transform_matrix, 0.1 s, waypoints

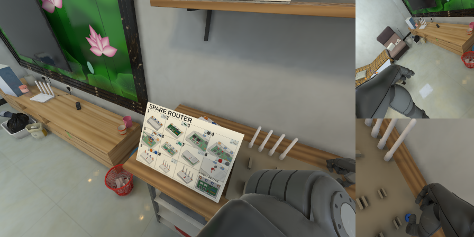R -131 -768 55, -11 -13 -99, 73 -68 1, 16, tips 17 25 106, 17 68 108, 7 43 74, -10 40 66, -22 39 60. L 295 418 425, 0 0 -100, -98 -17 0, 96, tips 15 12 123, 21 -106 124, 4 -106 125, -13 -107 122, -28 -104 102. Base. Head -39 40. Camera 63 -54 639, 58 -48 -66, -63 -77 1
right matrix: 0.670 0.734 -0.110 -0.131 0.723 -0.679 -0.126 -0.768 -0.167 0.005 -0.986 0.055; gripper: 0.016; thumb: 0.017 0.025 0.106; index: 0.017 0.068 0.108; middle: 0.007 0.043 0.074; ring: -0.010 0.040 0.066; little: -0.022 0.039 0.060
left matrix: 0.174 -0.985 0.003 0.295 -0.985 -0.174 -0.003 0.418 0.003 -0.003 -1.000 0.425; gripper: 0.096; thumb: 0.015 0.012 0.123; index: 0.021 -0.106 0.124; middle: 0.004 -0.106 0.125; ring: -0.013 -0.107 0.122; little: -0.028 -0.104 0.102
base: 0.000 0.000 0.000
head: -0.686 0.700

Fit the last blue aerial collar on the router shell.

right matrix: 0.697 0.706 -0.126 -0.151 0.695 -0.708 -0.125 -0.784 -0.178 0.000 -0.984 0.053; index: 0.017 0.069 0.108; middle: 0.007 0.044 0.073; ring: -0.010 0.040 0.065; little: -0.022 0.040 0.059
left matrix: 0.171 -0.985 0.006 0.295 -0.985 -0.171 -0.003 0.418 0.004 -0.006 -1.000 0.425
head: -0.676 0.696
